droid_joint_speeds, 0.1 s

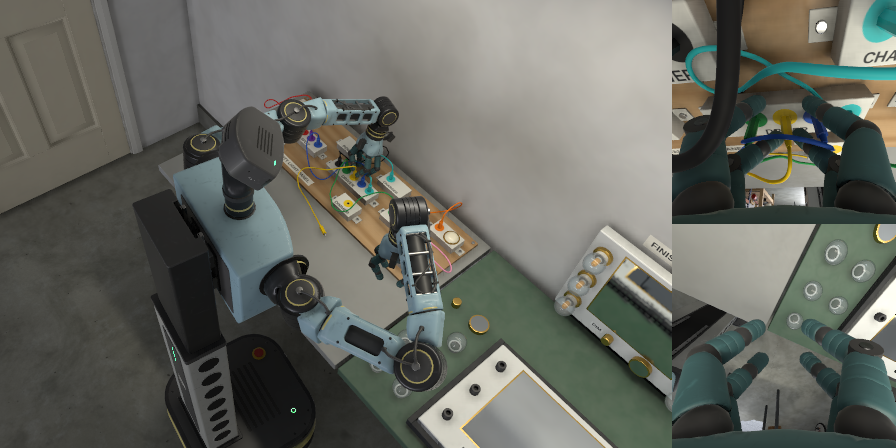R joints 100 71 -67 133 115 -111 122, 317 -237 301, 0 0 -100, 58 -82 0, 31, tips 19 -24 131, 19 24 131, -19 24 131, -19 -24 131. L joints 85 14 -108 27 109 -93 103, 577 241 64, -28 -1 -96, 2 -100 0, 32, tips 19 24 131, 19 -24 131, -19 -7 127, -19 16 132. Torso joints 685. Base. Camera -298 -793 1500, 38 49 -79, 84 -54 7

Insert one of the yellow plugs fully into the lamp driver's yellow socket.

[0.00, 0.01, 0.00, 0.01, 0.00, 0.00, 0.00, 0.72, 0.000, 0.000, 0.000, 0.000, 0.000, 0.000, 0.000, 0.000, 0.000, 0.000, 0.000, 0.000, 0.02, 0.05, 0.00, 0.09, 0.00, 0.01, 0.04, 0.72, 0.000, 0.000, 0.000, 0.000, 0.000, 0.000, 0.000, 0.000, 0.000, 0.000, 0.000, 0.000, 0.000, 0.000, 0.000, 0.00]
